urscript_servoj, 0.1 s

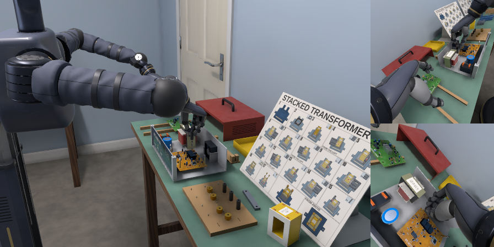R joints 83 24 -99 104 47 -62 68, 532 16 916, 0 0 -100, 91 42 0, 3, tips 15 36 124, 24 54 126, 6 54 125, -10 42 58, -22 41 52. L joints 99 83 -117 109 125 -33 -24, 467 299 953, -8 -39 -92, -86 50 -14, 86, tips 15 4 124, 24 -97 125, 6 -97 125, -10 -40 66, -22 -39 59. Torso joints 707. Base. Camera 244 -1076 1397, 22 90 -37, 97 -24 -2
servoj([1.4541, 0.4171, -1.7298, 1.8095, 0.8184, -1.0824, 1.1831]) # right
rq_move(248) # right
set_thumb([0.015, 0.036, 0.124]) # right
set_index([0.024, 0.054, 0.126]) # right
set_middle([0.006, 0.054, 0.125]) # right
set_ring([-0.010, 0.042, 0.058]) # right
set_little([-0.022, 0.041, 0.052]) # right
servoj([1.7306, 1.4541, -2.0478, 1.9037, 2.1766, -0.5693, -0.4221]) # left
rq_move(27) # left
set_thumb([0.015, 0.004, 0.124]) # left
set_index([0.024, -0.097, 0.125]) # left
set_middle([0.006, -0.097, 0.125]) # left
set_ring([-0.010, -0.040, 0.066]) # left
set_little([-0.022, -0.039, 0.059]) # left
set_torso([0.707])
set_base([0.000, 0.000, 0.0000])

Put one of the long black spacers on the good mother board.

servoj([1.4498, 0.4212, -1.7306, 1.8170, 0.8015, -1.0806, 1.1921]) # right
rq_move(255) # right
set_thumb([0.016, 0.043, 0.122]) # right
set_index([0.023, 0.049, 0.124]) # right
set_middle([0.006, 0.051, 0.124]) # right
set_ring([-0.010, 0.041, 0.059]) # right
set_little([-0.021, 0.041, 0.053]) # right
servoj([1.7305, 1.4546, -2.0477, 1.9037, 2.1772, -0.5694, -0.4231]) # left
set_little([-0.021, -0.039, 0.059]) # left
set_base([0.000, 0.000, 0.0002])
